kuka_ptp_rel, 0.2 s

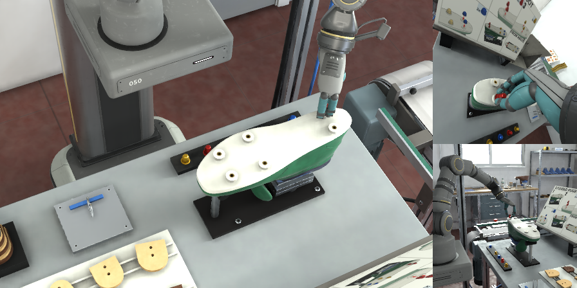R joints -54 24 -19 93 -33 61 94, 479 211 206, 0 1 -100, 75 -66 -1, 8, tips 12 28 104, 20 47 105, 6 50 106. Torso joints 570. Base. Camera 1105 -370 1223, -51 29 -81, 44 90 5

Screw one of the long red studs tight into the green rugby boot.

PTP_REL {A1 0.36, A2 10.56, A3 -3.91, A4 -15.26, A5 9.52, A6 16.80, A7 12.20}
GRIP(0.0)
